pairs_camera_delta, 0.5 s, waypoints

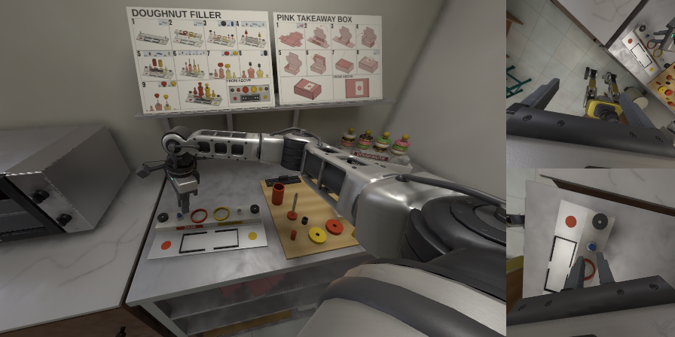R -210 113 509, -15 86 49, -60 -47 64, 22. L -335 2 27, 0 81 59, 79 -36 49, 110. Base. Head -38 36. Camera 486, 0 -81 -59

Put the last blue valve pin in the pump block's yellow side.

R: position x=+184 y=-59 z=+50 rotation rx=+5.9 ry=+1.0 rz=-8.2 | L: position x=+0 y=+0 z=+0 | base forward=+0 left=+0 turn_left=+0.0 | head pan=+0.1 tilt=-0.1
